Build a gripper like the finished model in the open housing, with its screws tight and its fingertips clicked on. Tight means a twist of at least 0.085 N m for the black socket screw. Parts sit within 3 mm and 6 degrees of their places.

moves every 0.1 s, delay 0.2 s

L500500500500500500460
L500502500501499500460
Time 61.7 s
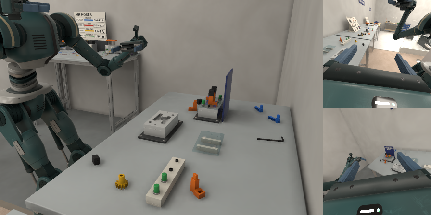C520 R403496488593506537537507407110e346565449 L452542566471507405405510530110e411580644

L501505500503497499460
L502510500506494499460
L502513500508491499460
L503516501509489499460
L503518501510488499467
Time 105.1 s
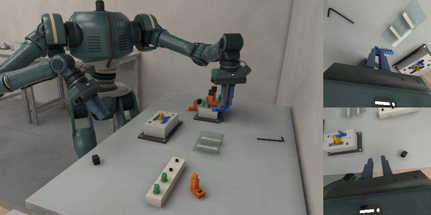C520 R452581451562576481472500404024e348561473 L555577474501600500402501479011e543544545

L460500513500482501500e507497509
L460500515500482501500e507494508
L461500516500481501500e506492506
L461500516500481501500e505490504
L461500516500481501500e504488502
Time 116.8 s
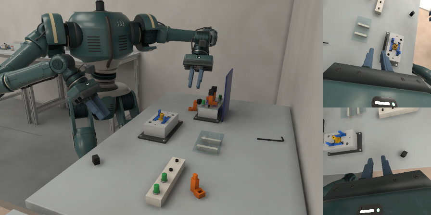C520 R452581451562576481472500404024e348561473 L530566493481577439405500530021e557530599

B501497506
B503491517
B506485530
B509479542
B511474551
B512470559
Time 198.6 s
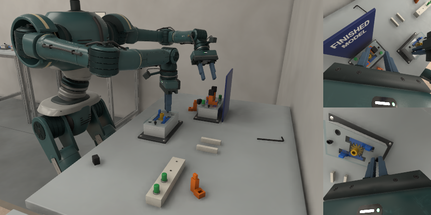C520 R505593498500600500494500600009e458532440 L550566527518576438404500472040e503532625

R500500500500556500500
R500500499500556500500
R500500499500555500500
R500500499499555500500
R500500499499556500500
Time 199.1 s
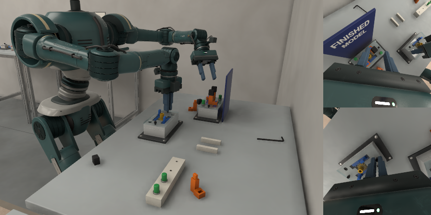C520 R505593498500600501577500564008e457535440 L550566527518576438404500472040e503532625

R500500499499556500500
R500500499499555499500
R500500499499555500500
R500500499500556500500e498509500
R500500499499556500500
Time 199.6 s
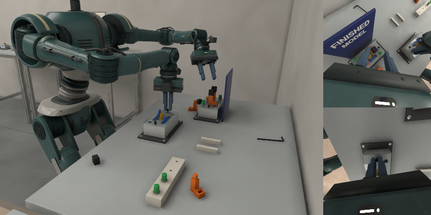C520 R505593498500600500595500468008e457537440 L550566527518576438404500472040e503532625

R500500499499555500500
R500500499499555500500
R500500499500556499500
R500500499499556500500
R500500500499555500500
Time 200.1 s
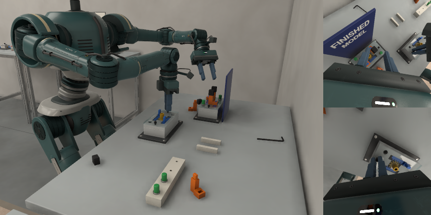C520 R505593498500600501510500400008e456541441 L550566527518576438404500472040e503532625

R500500500499555500500
R500500500500556500500e498511503
R500500500500556500500
R500500500500555500500
R500500500500555500500
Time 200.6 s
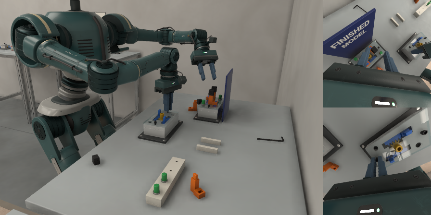C520 R505593498500600500426500433008e456545442 L550566527518576438404500472040e503532625

R500500500499556500500
R500500500499552500500
R500500500500532500500
R500500500500512500500
hold
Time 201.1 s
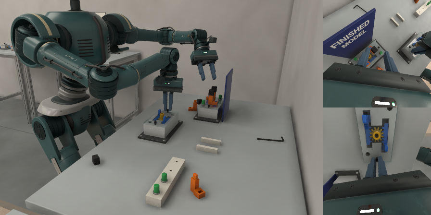C520 R505593498500600500403500523008e455550444 L550566527518576438404500472040e503532625

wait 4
R500501500
hold
hold
R500501500500477500510
R500501500500454500509
R500501500500445500500
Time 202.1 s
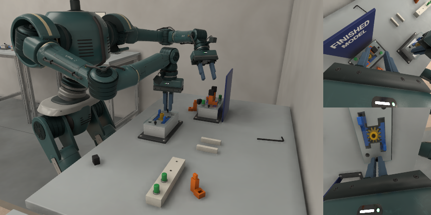C520 R505593498500600500403500524008e455550444 L550566527518576438404500472040e503532625

R500501500500444500500
R500499500501444500500
R500500500501444500500
R500500500500444500500
R500500500500444500500e501495499
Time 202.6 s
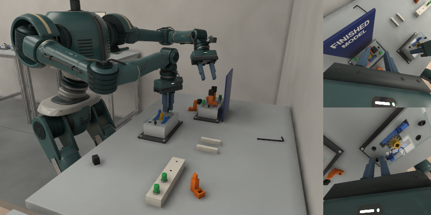C520 R505593498500600500429500430017e456545442 L550566527518576438404500472040e503532625

R500499500500445500500
R500500500500445500500
R500500500500444500500
R500500500500444501500
R500500500500445501500
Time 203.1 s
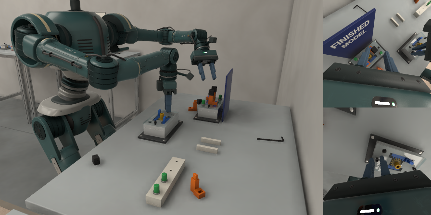C520 R505593498501600500534500406017e456540441 L550566527518576438404500472040e503532625

R500500500501445501500
R500500500501445500500
R500500500501444500500
R500500500500444500500
R500500500500444500500
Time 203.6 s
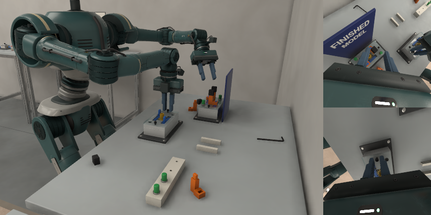C520 R505593498500600500596500471017e457537440 L550566527518576438404500472040e503532625

R500500500500445500500
R500500500500444501500
R500500500500444501500
R500500500501445500500
R500500500501445500500
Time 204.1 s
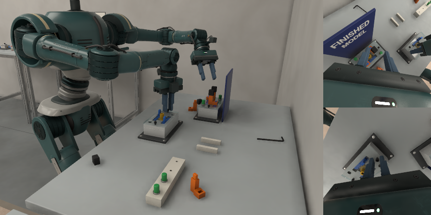C520 R505593498500600500574500568017e457534440 L550566527518576438404500472040e503532625

R500500500500444500500
R500500500500444500500
R500500500500452500483
R500500500500491500500e499503499
R500500500500531500500
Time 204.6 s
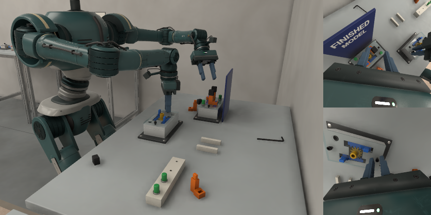C520 R505593498500600500474500596014e458532440 L550566527518576438404500472040e503532625

R500500500500552500500
R500500500500553500500
R500500499500541500500
R500500499500527500500
R500500499499520500500
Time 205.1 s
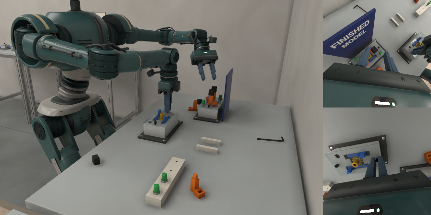C520 R505593498500600501545500589008e457534440 L550566527518576438404500472040e503533625

R500500499499518500500
R500500499500518500500
R500500499500521500500
R500500499500533500500
R500500499499547500500
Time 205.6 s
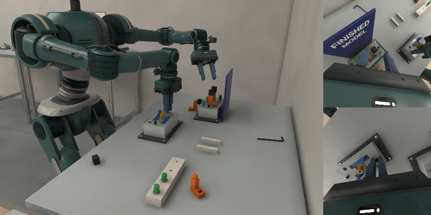C520 R505593498500600501571500570008e457535440 L550566527518576438404500472040e503533625

R500500499499554500500
R500500499499556500500
R500500499500555500500e498509500
R500500499500555500500
R500500499499556500500
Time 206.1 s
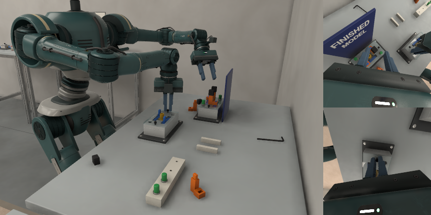C520 R505593498500600500599500488008e457536440 L550566527518576438404500472040e503533625

R500500499499556500500
R500500499499555500500
R500500499499555500500
R500500499499556500500
R500500499499556500500
